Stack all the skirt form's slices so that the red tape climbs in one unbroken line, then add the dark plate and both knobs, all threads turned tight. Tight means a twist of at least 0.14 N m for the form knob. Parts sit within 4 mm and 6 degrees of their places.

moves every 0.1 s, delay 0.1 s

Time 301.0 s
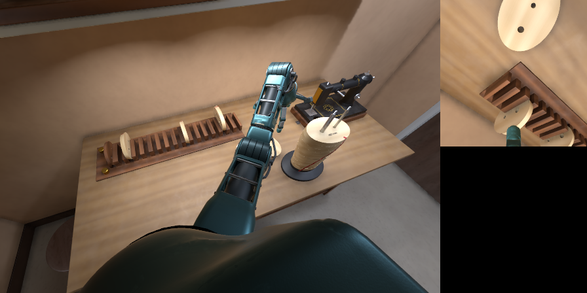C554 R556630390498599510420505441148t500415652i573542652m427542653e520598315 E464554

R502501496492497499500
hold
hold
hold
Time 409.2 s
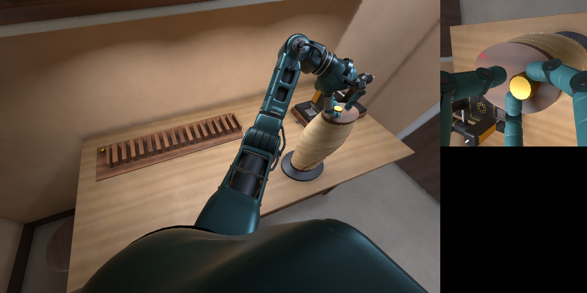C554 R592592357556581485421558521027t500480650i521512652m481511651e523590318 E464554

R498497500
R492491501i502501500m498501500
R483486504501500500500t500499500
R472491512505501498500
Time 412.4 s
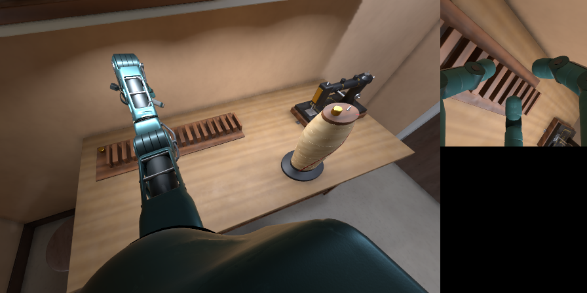C554 R425621397516581557579456542043t500471652i526515652m474515652e456590316 E464554

R447486484492518528500
R448486485491518528500
R449487486491517528500
R450487486491517528500
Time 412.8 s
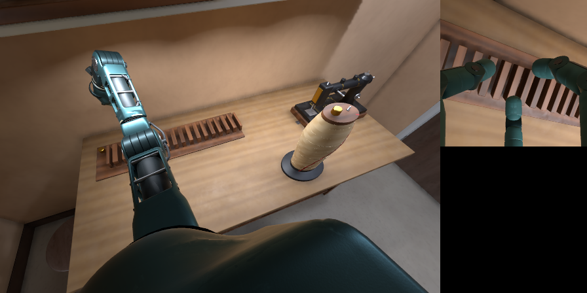C554 R401616389495589545598496519043t500471652i526515652m474515652e451589314 E464554

R450488487490517529500
R450488487490516529500
R450488486491516529500
R451487486491515529500
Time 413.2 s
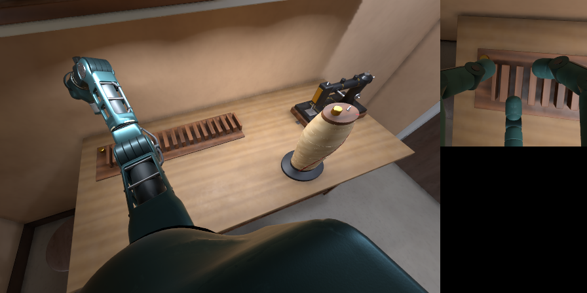C554 R378610383467587536592538492043t500471652i526515652m474515652e447591310 E464554

R453487485491513528500
R463487487493510524500
R474490490496507518500
R487494495498504510500
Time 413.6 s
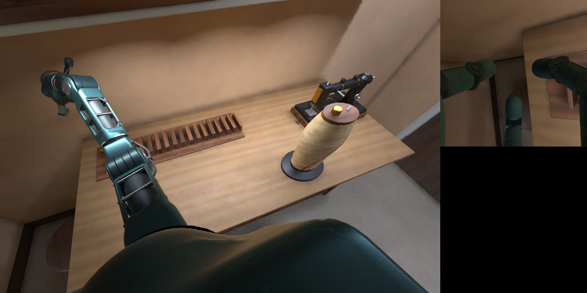C554 R358604377442574534568567470043t500471652i526515652m474515652e442597304 E464554

hold
R500500500
hold
hold
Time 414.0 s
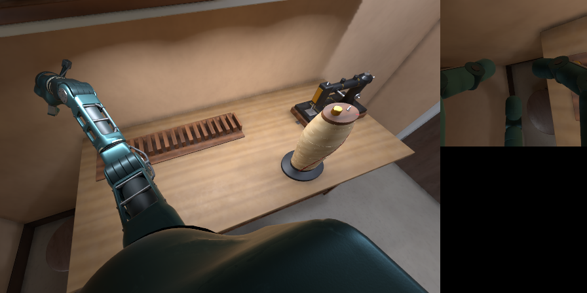C554 R355603376437569535560572466043t500471652i526515652m474515652e441599302 E464554

R500502500
R500506500e500507500
R500512500e500513500
R500517501e500518501
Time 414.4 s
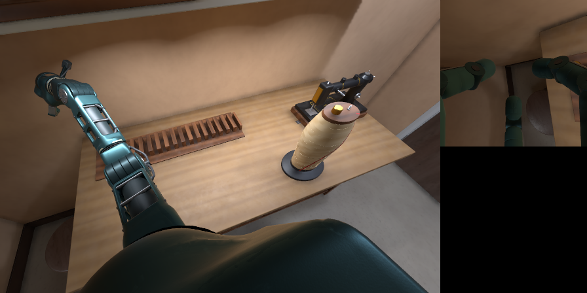C554 R355603376437569535561572466043t500471652i526515652m474515652e441598303 E464554

R500520501e500520500
R500525500e501523500
R500527500e501525499
R500527500e501525499
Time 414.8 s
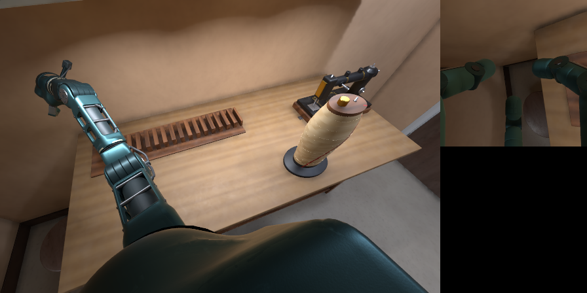C554 R355603376437569535561572466043t500471652i526515652m474515652e442598302 E464554

R500523500e501523500
R500521500e500522500
R500522500e500523500
R500523499e501523500
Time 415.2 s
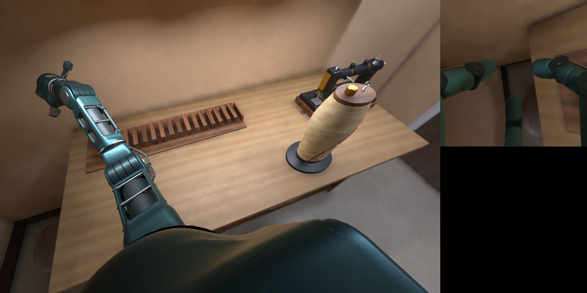C554 R355604376437569535561572466043t500471652i526515652m474515652e442598302 E464554

R500522500e501522500
R500521500e500522500
R500522500e500523500
R500522500e500523500
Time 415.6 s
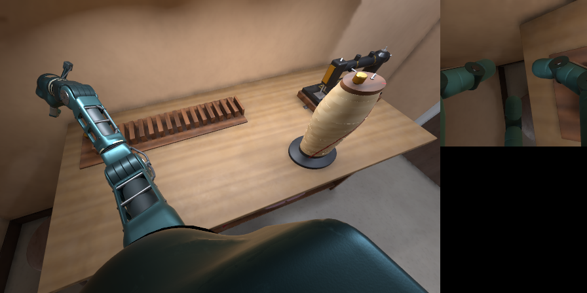C554 R355604376437569535561572466043t500471652i526515652m474515652e442598302 E464554

R500524500e501523500
R500522500e500522500
R500522500e500522500
R500521500e500522500
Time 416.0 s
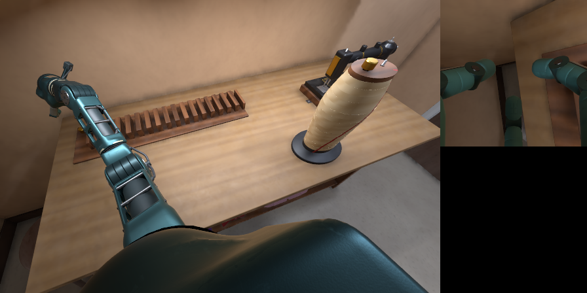C554 R355604376437569535561572466043t500471652i526515652m474515652e442598302 E464554

R500522500e500522500
R500522500e501522500
R500521500e500522500
R500522500e500523500
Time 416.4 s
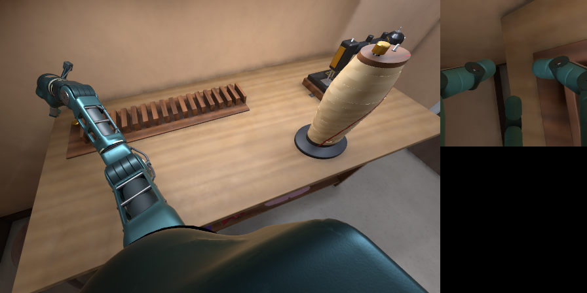C554 R355604376437569535561572466043t500471652i526515652m474515652e442598302 E464554

R500521500e500522500
R500518500e500521501
R500513500e500517501
R500508500e500510501
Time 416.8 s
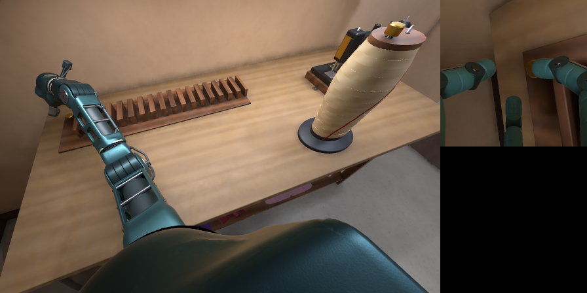C554 R355603376437569535561572466043t500471652i526515652m474515652e442598302 E464554

hold
hold
hold
hold
hold
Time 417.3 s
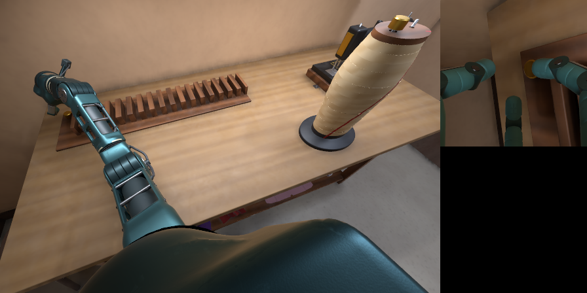C554 R355602376437569535561572466043t500471652i526515652m474515652e441598303 E464554

R495504502501497501500
R489508504501494502500
R487510506501493502500
R488510506501494502500
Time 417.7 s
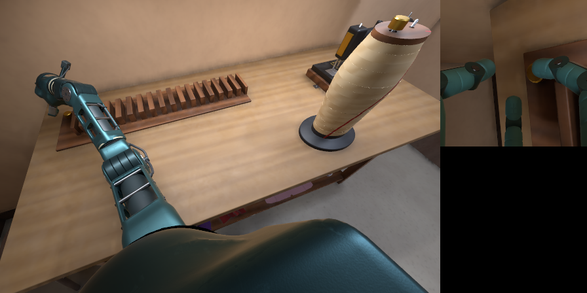C554 R351605377434568532561573470043t500471652i526515652m474515652e441596304 E464554

R492512504
R496515502
R498517501500499500500
R499518500
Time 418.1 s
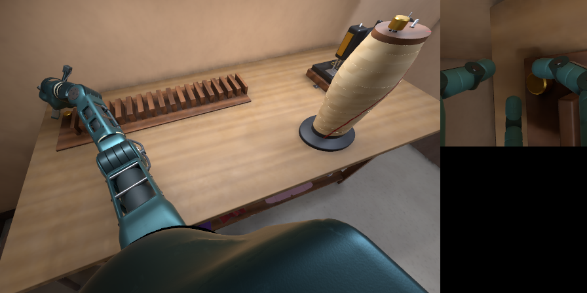C554 R348610378432567529561574473043t500471652i526515652m474515652e440591306 E464554

R501517500
R501516500
R500510500
R500505499500500500500
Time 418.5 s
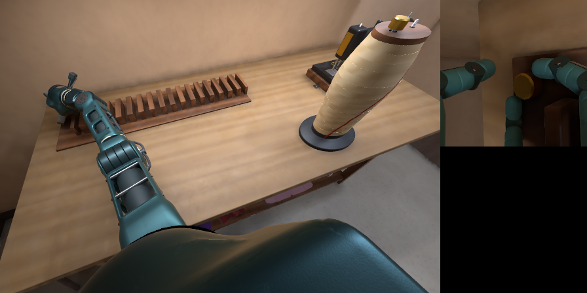C554 R348616379432567529562574474043t500471652i526515652m474515652e440591306 E464554

hold
Ri499500501
Rt500502500i498499500m502499500
R500503499499500500500t500505500i496498500m504498500
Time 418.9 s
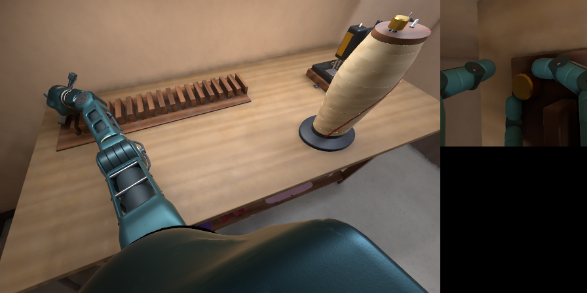C554 R348616379432567529562574475043t500471652i526515653m474515652e440590306 E464554

Ri495497500
R499503499499500499500t500504500m504498500
Rt500504500i496498500m504498500
R499501499499500499500t500504500i496498500m504498500
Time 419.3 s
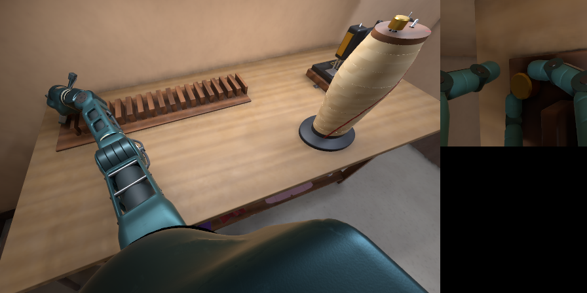C554 R349617379433569528564573474033t500476652i521512653m478513652e440589307 E464554

Rt500501500i497498499m502499499
Rt500504498i492495496m507496496
R499501500t500508496i486492493m513493493
Rt500510495i484491491m515491492
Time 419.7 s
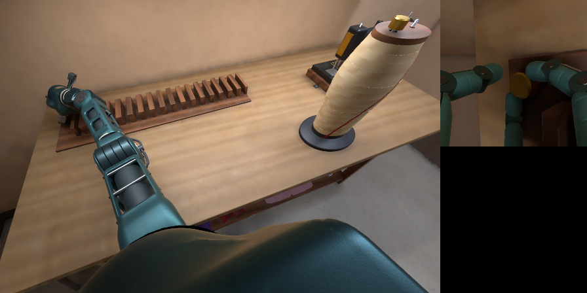C554 R348617378433569528564572474027t500480651i519511652m480512652e440588307 E464554

R500497500i485491492
R500490500
R500481501
R502470501500500499500t500499500
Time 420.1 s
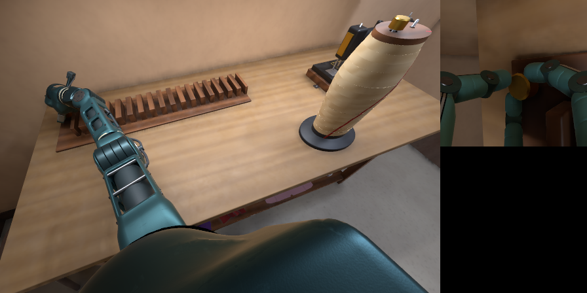C554 R348615378433569528564572474020t500489647i518510651m481511651e440588307 E464554

R506463502502498497500t500499500
R520464505507491490500
R535469509513484483500
R547475511516481479500
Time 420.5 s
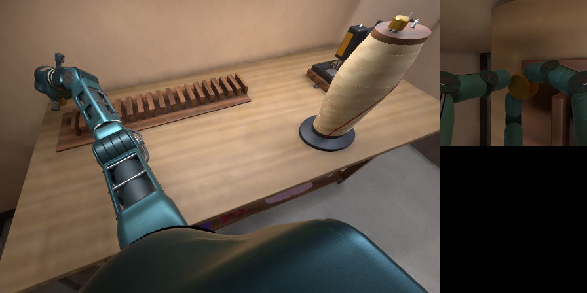C554 R354601380438574527573567485021t500488647i518510651m481511651e441584309 E464554

R551478511516480478500
R553481511515480478500
R555483512515481477500
R557486513516482476500
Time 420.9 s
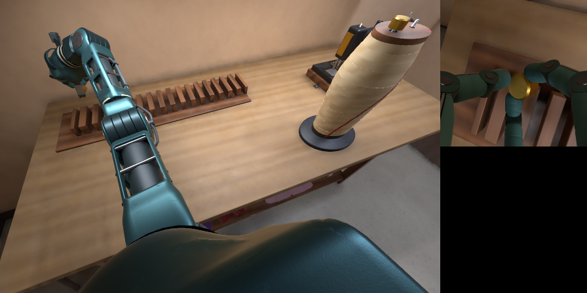C554 R376592385455584531589540521021t500488647i518510651m481511651e448574316 E464554

R557487514516482475500
R557489515515482475500
R557490517515482475500
R557492520515482475500
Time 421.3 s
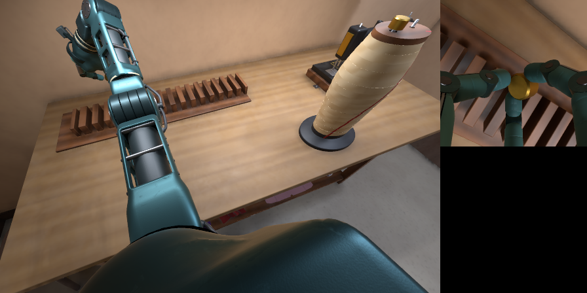C554 R401587392477587543587499549021t500488647i518510651m481511651e454564321 E464554

R556493521514482475500
R556495523513481476500
R556495525513480477500
R557495525513479477500
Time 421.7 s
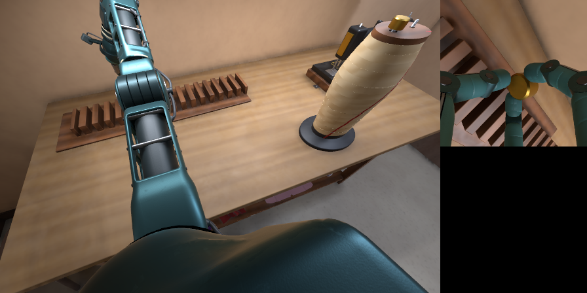C554 R426584402493582557564460566021t500488647i518510651m481511651e461556323 E464554

R558495525512478477500
R559494524510477477500
R560493521509476478500
R561491517507475478500
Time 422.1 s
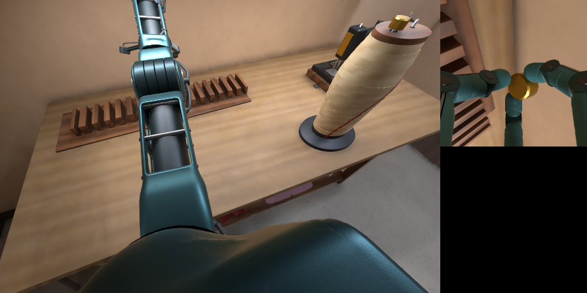C554 R451582413498573569523434571021t500488647i518510651m481511651e470550325 E464554

R563491514505475478500
R563486509503476477500
R562484503501476476500
R560480498498477476500
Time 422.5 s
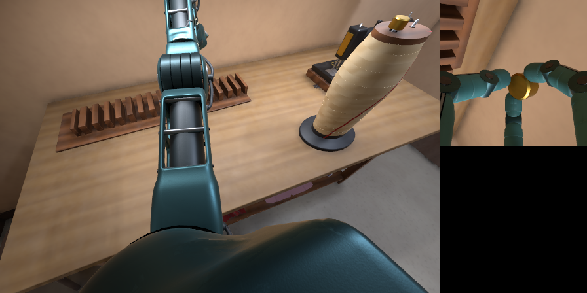C554 R478577418495569572474430566021t500488647i518510651m481511651e481549327 E464554

R560478493496478475500
R558474489495479474500
R556471485493480473500
R553466481491482473500
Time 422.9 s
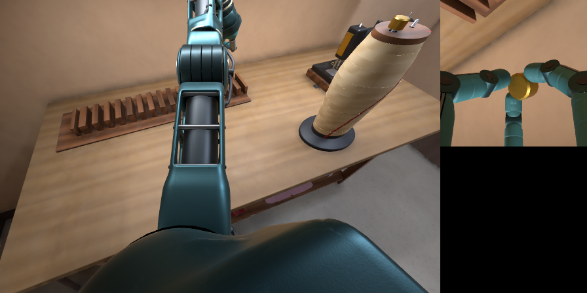C554 R503567415499575566432451554021t500488647i518510651m481511651e491545327 E464554

R551464477489483473500
R550463475488485473500
R550463474488486473500
R550465473487487475500
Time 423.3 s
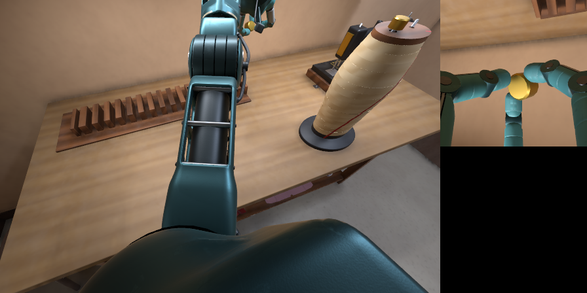C554 R526552405515582555409491539021t500488647i518510651m481511651e497541326 E464554

R552469472486488476500
R554473471485489477500
R556478470484491479500
R557482470484492481500
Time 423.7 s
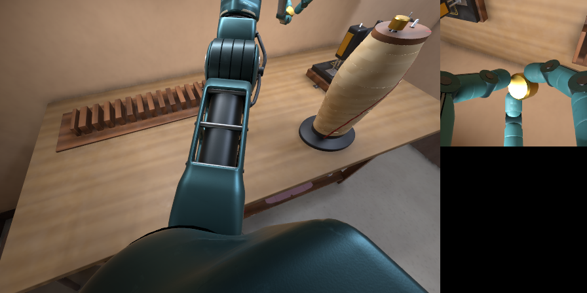C554 R549540393535583542407529521021t500488647i518510651m481511651e504542326 E464554

R558485469485493482500
R558486467485494482500
R557488465485495483500
R554488464485496484500
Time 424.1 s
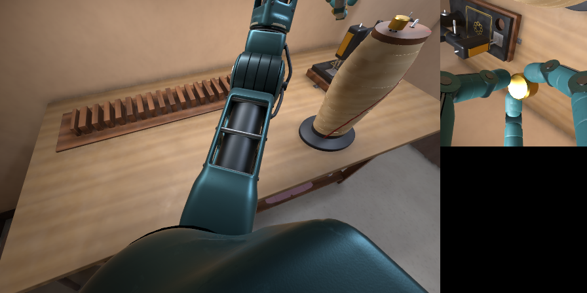C554 R575533379554580528417555502021t500488647i518510651m481511651e515548324 E464554

R550489464486497484500
R540490470489499487500
R528492478492500491500
R520495484495500494500
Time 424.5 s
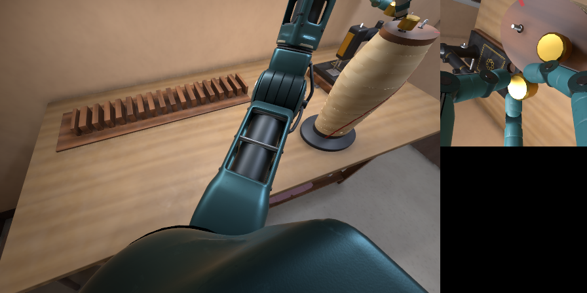C554 R594528366568571516429570488020t500488647i517510651m480511651e527554321 E464554

R513500490
hold
R496500502
hold
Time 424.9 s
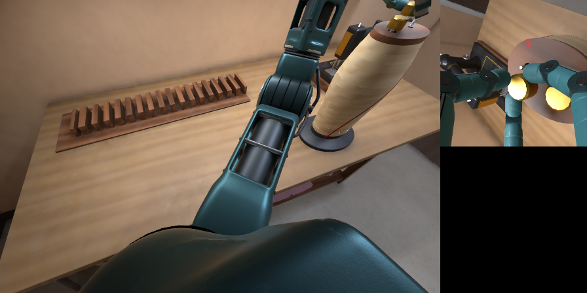C554 R597528363571569514432572486020t500488647i517510651m480512651e528556320 E464554

hold
hold
hold
hold
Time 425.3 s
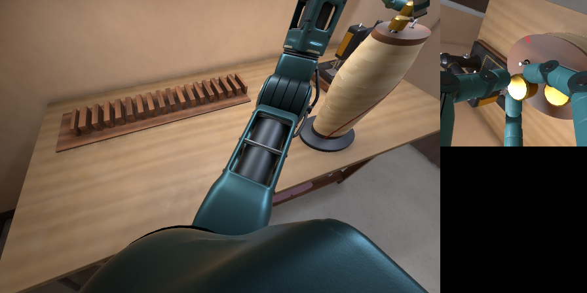C554 R597528363571569514432572486020t500488647i517510651m480512651e528556320 E464554

hold
R500499500
hold
R504500499
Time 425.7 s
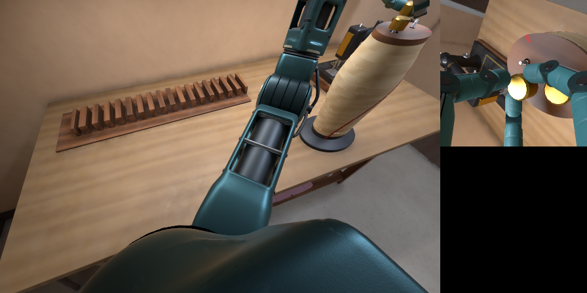C554 R597528363571569514432572486020t500488647i517510651m480512651e529556320 E464554

R511501498501500501500
R516502498502500502500
R517502497
R512502498502500501500
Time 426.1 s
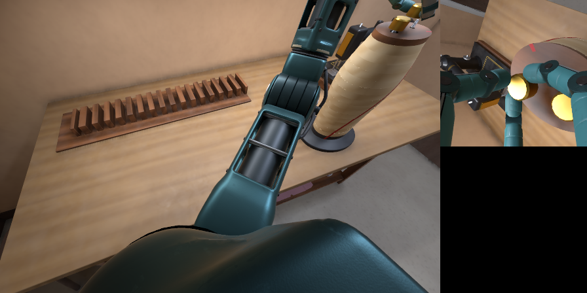C554 R602528362569570515431571487020t500488647i517510651m480512651e531555319 E464554

R505502499501500500500
R500502500
R499503500
R500504500
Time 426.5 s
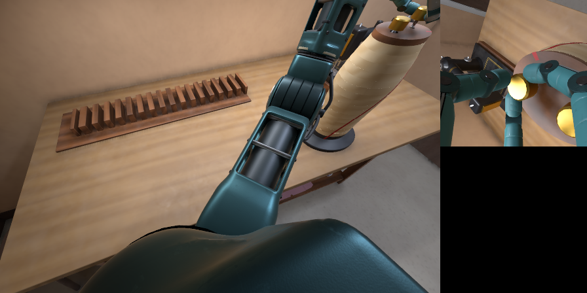C554 R604529362569570516431571488020t500488647i517510651m480512651e533555318 E464554

R500505500
R500506500
R500505500
R500503500
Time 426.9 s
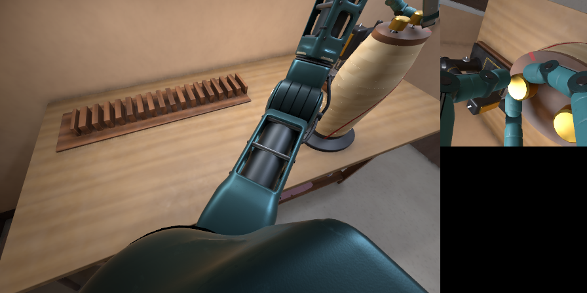C554 R604532362569570516431571488020t500488647i517510651m480511651e533557318 E464554

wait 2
R500502501t500499501i489493494m513493494
Rt500493503i496498498m506497498
Rt500486505i505503501m497501501
R500501501t500485504i508504501m495503501
R500500500i508505501m494503501
